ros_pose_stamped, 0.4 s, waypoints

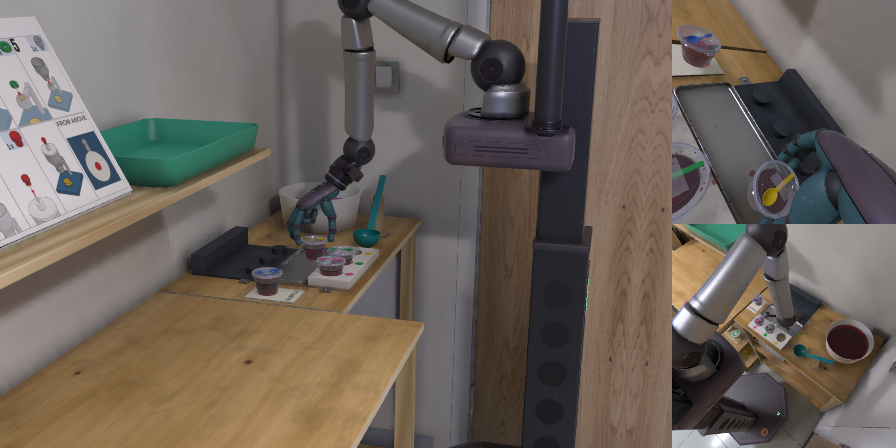R 479 0 50, -1 0 -100, 89 46 -1, 63, tips 15 6 124, 24 84 126, 6 84 126, -10 40 66, -21 39 59. Base. Camera -175 1931 644, 29 -92 -26, -96 -30 0
pose: {position: {x: 0.4789, y: -0.0004, z: 0.0500}, orientation: {x: -0.519, y: -0.855, z: 0.001, w: 0.003}}
gripper: {position: 0.0630}
thumb: {thumb_x: 0.0150, thumb_y: 0.0061, thumb_z: 0.1242}
index: {index_x: 0.0239, index_y: 0.0844, index_z: 0.1257}
middle: {middle_x: 0.0060, middle_y: 0.0837, middle_z: 0.1256}
ring: {ring_x: -0.0101, ring_y: 0.0399, ring_z: 0.0661}
little: {little_x: -0.0211, little_y: 0.0387, little_z: 0.0595}
base: {forward: 0.0000, left: 0.0000, turn_left: 0.000}

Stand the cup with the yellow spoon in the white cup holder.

pose: {position: {x: 0.4789, y: -0.0005, z: 0.0564}, orientation: {x: -0.519, y: -0.855, z: 0.000, w: 0.002}}
gripper: {position: 0.0457}
thumb: {thumb_x: 0.0150, thumb_y: 0.0147, thumb_z: 0.1243}
index: {index_x: 0.0230, index_y: 0.0799, index_z: 0.1256}
middle: {middle_x: 0.0060, middle_y: 0.0790, middle_z: 0.1249}
ring: {ring_x: -0.0101, ring_y: 0.0399, ring_z: 0.0614}
little: {little_x: -0.0203, little_y: 0.0396, little_z: 0.0548}
base: {forward: -0.0001, left: 0.0001, turn_left: 0.000}
